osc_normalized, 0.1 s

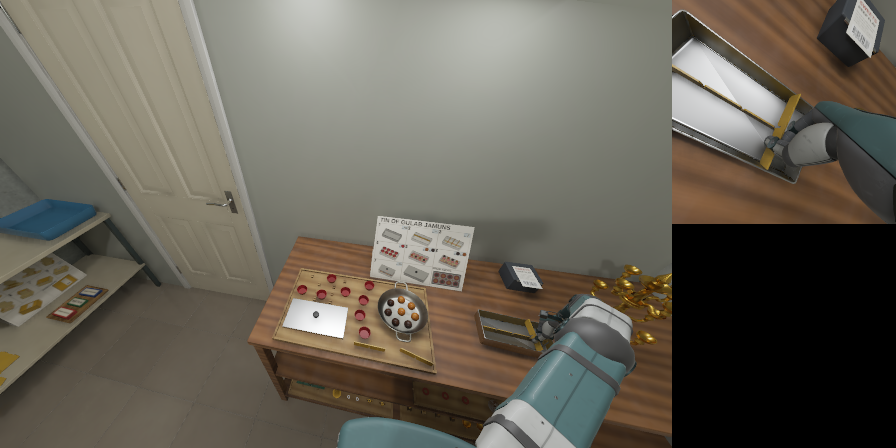R 529 -457 52, -49 6 -87, 83 -25 -49, 0, tips 36 53 118, 21 49 122, 6 40 64. Base. Camera 24 191 890, 76 16 -63, 21 -98 0

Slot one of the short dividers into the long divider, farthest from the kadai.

[0.002, -0.002, -0.037, 0.000, 0.000, 0.000, 1.00, 0.000, 0.000, 0.000, 0.000, 0.000, 0.000, 0.000, 0.000, 0.000, 0.000, 0.000, 0.000]
